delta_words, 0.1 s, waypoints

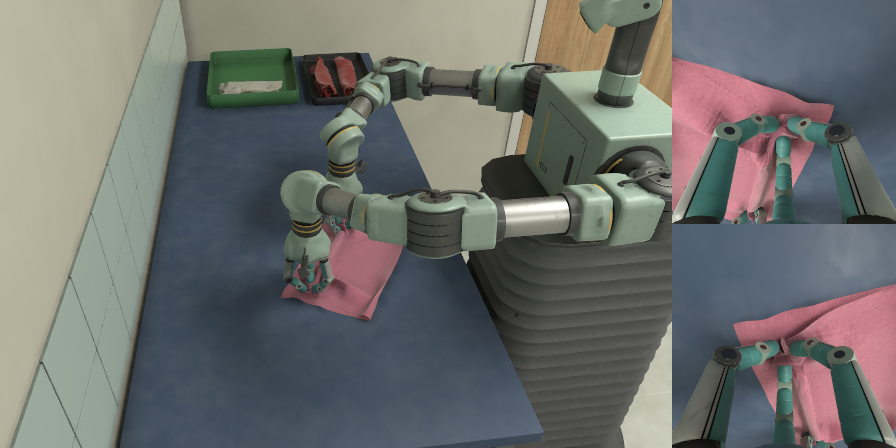R 13 860 1129, 0 100 0, 46 0 -89, 17, tips 0 -15 146, 13 8 144, -15 10 144. L -57 858 917, 0 100 0, -89 0 -46, 14, tips 0 14 146, 13 -8 144, -14 -9 144. Base. Camera 874, 0 61 80, 100 0 0

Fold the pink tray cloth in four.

R up 1 tipaway 0 open 29t500484501i514507503m487506503 L away 1 tipaway 0 open 30t500517500i515492502m486493502 B500500500
